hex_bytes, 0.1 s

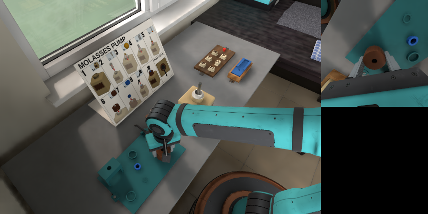R 8 691 319, 0 100 0, -94 0 -33, 56. Camera 725, 0 79 61, 100 0 0

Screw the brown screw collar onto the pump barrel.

7EB7DF787801801731943
